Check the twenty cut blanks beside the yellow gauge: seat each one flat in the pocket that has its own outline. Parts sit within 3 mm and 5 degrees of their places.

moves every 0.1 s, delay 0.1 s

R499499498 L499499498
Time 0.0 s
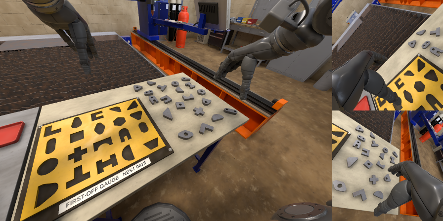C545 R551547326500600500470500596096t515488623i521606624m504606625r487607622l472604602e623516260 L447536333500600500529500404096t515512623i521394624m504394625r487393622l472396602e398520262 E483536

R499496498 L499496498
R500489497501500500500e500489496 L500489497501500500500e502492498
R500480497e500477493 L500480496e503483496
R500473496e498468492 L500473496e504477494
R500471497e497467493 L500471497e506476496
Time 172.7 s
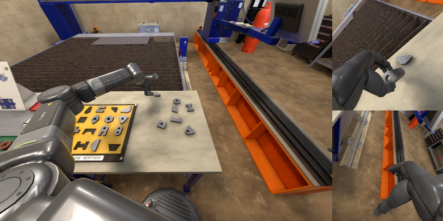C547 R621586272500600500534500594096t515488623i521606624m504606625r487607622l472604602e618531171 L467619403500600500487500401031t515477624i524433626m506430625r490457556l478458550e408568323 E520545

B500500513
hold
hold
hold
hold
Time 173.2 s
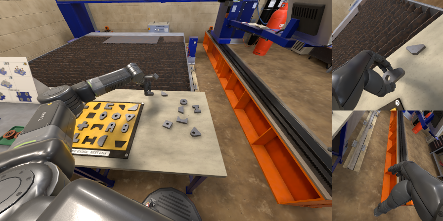C547 R621586272500600500534500594096t515488623i521606624m504606625r487607622l472604602e618531171 L467619403500600500487500401031t515477624i524433626m506430625r490457556l478458550e408568323 E520545

L490499497500494500500
L479498494500487500500
L468498492500482500500
L463498490500481500500
L459499489500480500500
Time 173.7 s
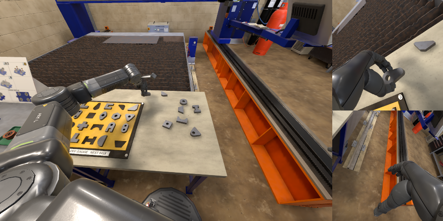C547 R621586272500600500534500594096t515488623i521606624m504606625r487607622l472604602e618531171 L460619401500600500503500400031t515477624i524433626m506430625r490457556l478458550e404568320 E520545

L459499489500480500500t503483496
L460499489500480500500
L460499490500481500500
L460499490499481501500
L460499489499480501500
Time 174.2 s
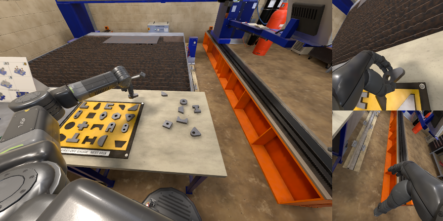C547 R621586272500600500534500594096t515488623i521606624m504606625r487607622l472604602e618531171 L439619396501600501538501407031t516477624i524433626m506430625r490457556l478458550e395567313 E520545

L460499489500480500500e488492490
L460499490500480500500e488493489
L460498490500480500500
L461499489499480500500
L460499489499480500500
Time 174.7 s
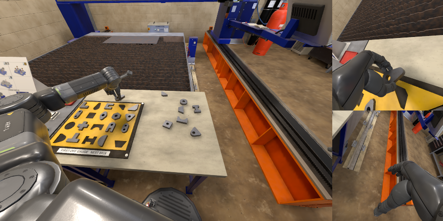C547 R621586272500600500534500594096t515488623i521606624m504606625r487607622l472604602e618531171 L418619391500600500568500427031t516477624i524433626m506430625r490457556l478458550e388565308 E520545

L460499490500481500500
L460498490500481501500
L461499490500480501500
L465500491500480500500
L470502492500481500500
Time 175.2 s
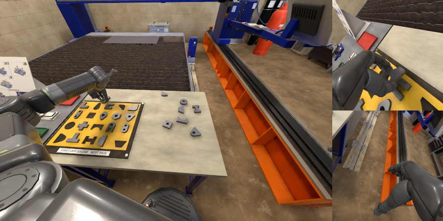C547 R621586272500600500534500594096t515488623i521606624m504606625r487607622l472604602e618531171 L397619385500600500590500456031t516477624i524433626m506430625r490457556l478458550e384564303 E520545

L475505493499482501500
L481508495499483501500t501483496
L488510497500485500500
L492510498500489500500
L496510499500493500500
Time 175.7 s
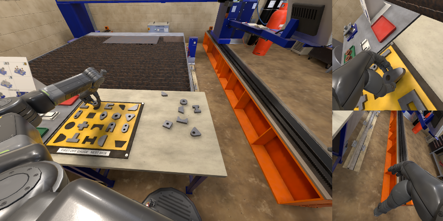C547 R621586272500600500534500594096t515488623i521606624m504606625r487607622l472604602e618531171 L384623382500600500599500486031t516477624i524433626m506430625r490457556l478458550e385565303 E520545

L498508499500496501500
L500504500
hold
hold
hold
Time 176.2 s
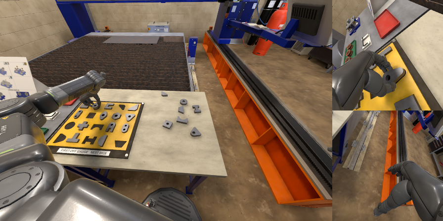C547 R621586272500600500534500594096t515488623i521606624m504606625r487607622l472604602e618531171 L383627381500600500600500493031t516477624i524433626m506430625r490457556l478458550e386567305 E520545

hold
hold
L502498500
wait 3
L500499500500499500500
L499500500500498500500
L499501500
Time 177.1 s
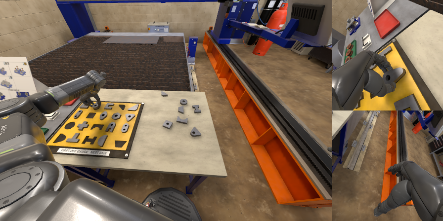C547 R621586272500600500534500594096t515488623i521606624m504606625r487607622l472604602e618531171 L383627381500600500600500494031t516477624i524433626m506430625r490457556l478458550e386567305 E520545

L500502500
L501502500
L501501500t500484496m500507498
L500500500
L500500500
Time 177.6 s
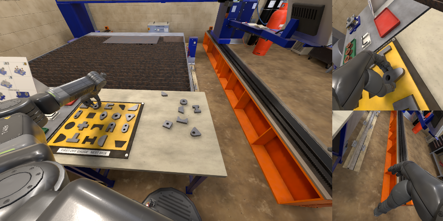C547 R621586272500600500534500594096t515488623i521606624m504606625r487607622l472604602e618531171 L383628381500600500600500495031t515477624i524433626m506430625r490457556l478458550e387567305 E520545

hold
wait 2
Lt501492499i499505499m500504499
L501499501500501500500t501500500i500501500m500501500
L501498501t500501500i500499500m500499500
L501497500t500501500i500498500m500498500
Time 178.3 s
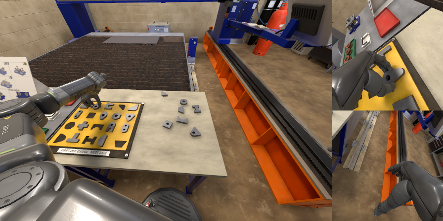C547 R621586272500600500534500594096t515488623i521606624m504606625r487607622l472604602e618531171 L383629381500600500600500494032t515478624i524433626m507430626r490457556l478458550e387567305 E520545

L501493500t499501500i500497500m500497500
L501489500500499500500t499503500i500497500m500497500
L505482499t500508500i500489500m500492500r500500503l500502503
L511478498500501500500t500513500i499485500m500488500r500501504l500501503e498491499
L522482496500502500500t501516500i499482499m500484499r500502507l501502506
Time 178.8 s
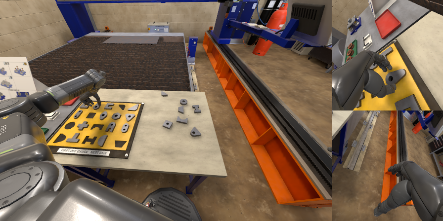C547 R621586272500600500534500594096t515488623i521606624m504606625r487607622l472604602e618531171 L384624381500600500600500495041t514482624i525427626m507425626r490458556l478459551e386566305 E520545

L533489493500502500500l501501503
L545495491500502500500t500506500r500500504
L552498490499503500500r500500502l500500502
L556500489499503500500r500500502
L555500489r500500502e515504515
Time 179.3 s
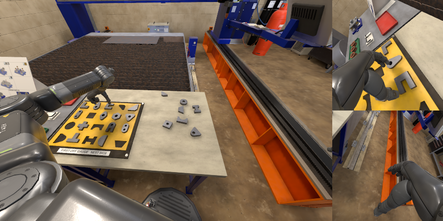C547 R621586272500600500534500594096t515488623i521606624m504606625r487607622l472604602e618531171 L402619378500600500600500490074t515498625i524410625m507409625r490459564l478460556e388566307 E520545

L555500489500502499500r500500502l500500502
L554499490500503499500
L554500489499503500500e523503519
L553500489499502500500l501500501e525493521
L554499490499502500500e529486523
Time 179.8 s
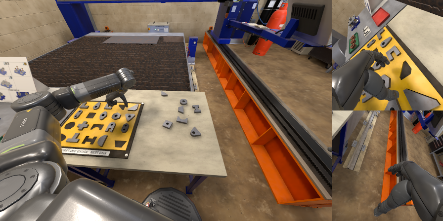C547 R621586272500600500534500594096t515488623i521606624m504606625r487607622l472604602e618531171 L430619372500600500599500486074t515498625i524410625m507409625r490459566l478461559e397568316 E520545

L554499490500502500500e531485522
L554499489500503500500e534487521
L555500489e538490520
L554500489499502499500e539490518
L554499489499503499500e542490516
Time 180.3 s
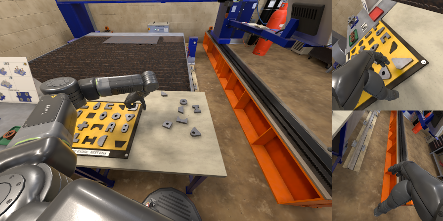C547 R621586272500600500534500594096t515488623i521606624m504606625r487607622l472604602e618531171 L458619366499600501598501482074t515498625i524410625m507409625r490459566l479461560e415562327 E520545

L553499490e545486514
L553499489500502500500e550481512
L553500489500502500500e552476508
L553499489500503499500e554474504
L553499489500503499500e556473499
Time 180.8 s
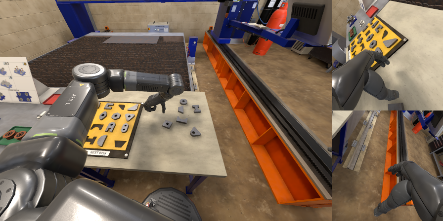C547 R621586272500600500534500594096t515488623i521606624m504606625r487607622l472604602e618531171 L486619360499600500598501478074t515498625i524410625m507409625r490459566l479461560e439553334 E520545

L552499489e557479495
L547498491500502500500e550490493
L540500492500503500500e541501493
L533503493500503499500e531504493
L526507494500503499500
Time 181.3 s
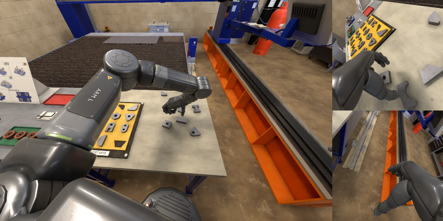C547 R621586272500600500534500594096t515488623i521606624m504606625r487607622l472604602e617531171 L512619355499600500597501474074t515498625i524409625m507409625r490459566l479461560e466545332 E520545

L517510496
L511511497
L506510499500501499500
L502508500
L499505500
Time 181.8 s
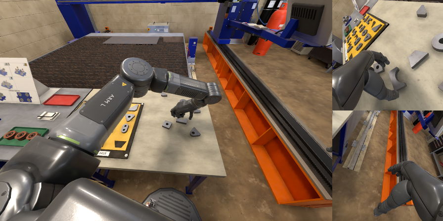C547 R621586272500600500534500594096t515488623i521606624m504606625r487607622l472604602e618531171 L522625353500600500596500471074t515498625i524409625m507409625r490459566l479461560e475550330 E520545

hold
hold
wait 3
L498499500
L497499500
hold
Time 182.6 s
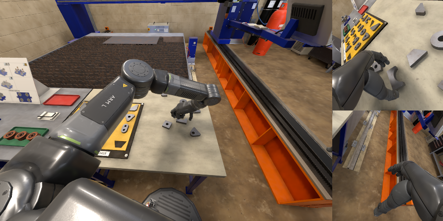C547 R621586272500600500534500594096t515488623i521606624m504606625r487607622l472604602e618531171 L522626353500600500596500470074t515498625i524409625m507409625r490459566l479461560e475551330 E520545

hold
hold
L499507500
L499514499
L499515499
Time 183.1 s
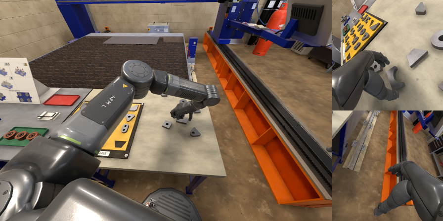C547 R621586272500600500534500594096t515488623i521606624m504606625r487607622l472604602e618531171 L521628353500600500596500471074t515498625i524409625m507409625r490459566l479461560e475552330 E520545

L499510500
L499505500
hold
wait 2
Lt500496500i500506500m500505500
hold
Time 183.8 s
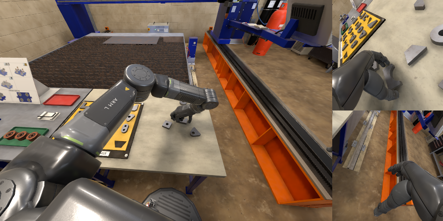C547 R621586272500600500534500594096t515488623i521606624m504606625r487607622l472604602e618531171 L521632353500600500596500471074t515498625i524409625m507409625r490459566l479461560e475555330 E520545

Li500506500m500505500
Lt500496500i500505500m500505500
Li500505500m500505500
Lt500496500i500500501m500505500
Lt500501500i500499500m500505500
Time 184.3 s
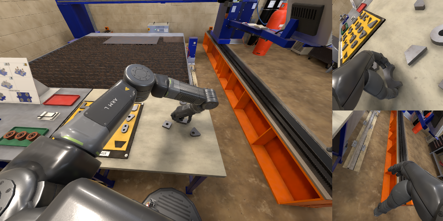C547 R621586272500600500534500594096t515488623i521606624m504606625r487607622l472604602e618531171 L521632353500600500596500471061t515492625i524417625m507417625r490459566l479461560e475555330 E520545

Lt500498500i500502500m500501500
Lt501491500i500506500m500503500r500500498l500500498
Lt501484499i500508499m500505499r500500497
L499496500t501483499i499508499m499507499l501500497
L499492500t501483499i499509499m499508499r500500497
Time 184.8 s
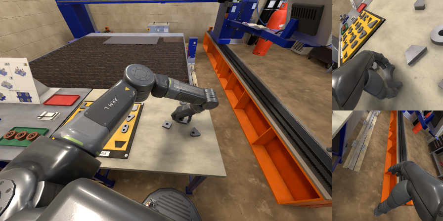C547 R621586272500600500534500594096t515488623i521606624m504606625r487607622l472604602e618531171 L521632353500600500596500471058t515491625i524419625m507418625r490459564l479461558e475555330 E520545

L498485500500502500500r500500497l501500498
L495479499500507500500r500500497l500500498
L490475499500512500500r500500497l500500498
L484477499500516500500e478475504
L478482498500518500500t500483498r500499497l500499498
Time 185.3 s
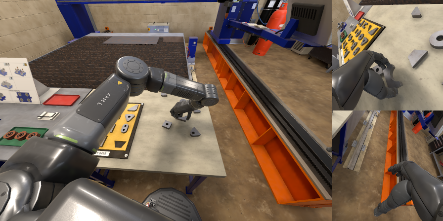C547 R621586272500600500534500594096t515488623i521606624m504606625r487607622l472604602e617531171 L519623353500600500591500459057t515491625i523419625m506419625r490460560l479460555e471549331 E520545

L472490497500518500500
L469494497500519500500
L469498497499519500500m500508498r500499498l500499498
L469498498499519500500
L469499497500519500500
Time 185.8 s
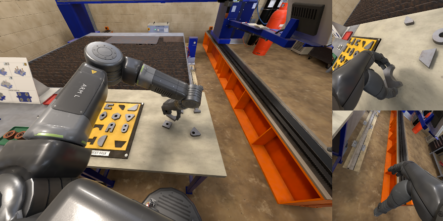C547 R621586272500600500534500594096t515488623i521606624m504606625r487607622l472604602e618531171 L505619351500600500572500431057t515491624i523419625m506419625r490458557l478459552e453540333 E520545

L469499497500518500500r499499499e461490496
L469499497500518500500e460492494
L469498498500519500500e458492491
L469499498500519500500e454499490
L469499497500519500500e449508487
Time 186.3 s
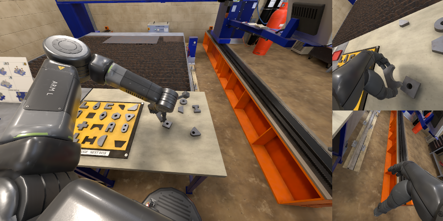C547 R621585272500600500534500594096t515488623i521606624m504606625r487607622l472604602e618531171 L489619350500600500544500410057t515491624i523419625m506419625r490457556l478459551e432535330 E520545

L469499497500519500500e446513483
L469501497500519500500e446519479
L470498498500518500500e444518474
L470499498500518500500e446520469
L469500497500519500500e449519463
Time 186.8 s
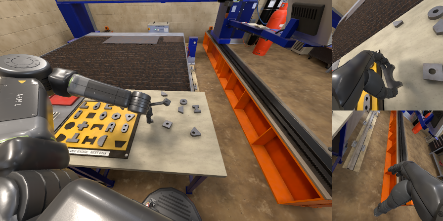C547 R621586272500600500534500594096t515488623i521606624m504606625r487607622l472604602e618531171 L474619348500600500512500401057t514491624i523419625m506419625r490457556l478459551e405542321 E520545

L469499498500519500500e450518458
L470499498500519500500e456519456
L470499498500519500500
L470499497500519500500
L470499498500519500500
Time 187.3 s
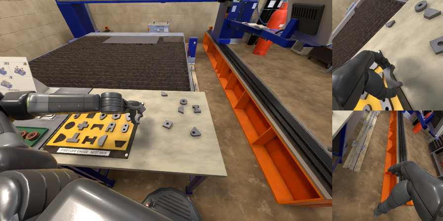C547 R621586272500600500534500594096t515488623i521606624m504606625r487607622l472604602e618531171 L458619347500600500477500403057t514491624i523419625m506419625r490457556l478459551e381552299 E520545

L471499498500519500500
L471499498500519500500
L470499498500519500500
L470499499500519500500
L471499499500519500500
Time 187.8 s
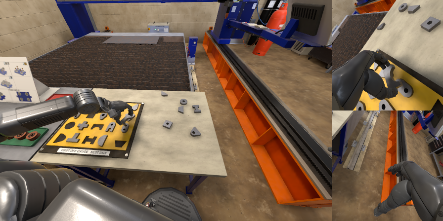C547 R621586272500600500534500594096t515488623i521606624m504606625r487607622l472604602e618531171 L442619346500600500446500416057t514491624i523419625m506419625r490457556l478459551e370560277 E520545

L471500499500519500500
L470500498500520500500
L470499498500520500500e499508487
L471499498500519500500e500508492
L471499498500519501500e500506495
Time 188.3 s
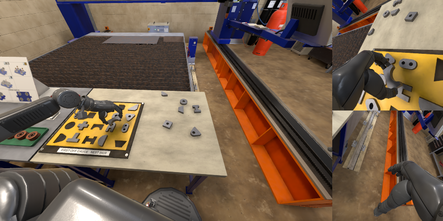C547 R621586272500600500534500594096t515488623i521606624m504606625r487607622l472604602e618531171 L426619344501600500421501439057t514491624i523419625m506419625r490457556l478459551e368564265 E520545

L471499498500520501500
L471499498500520500500
L471499498499519500500
L472500499499519501500
L475502499500519501500
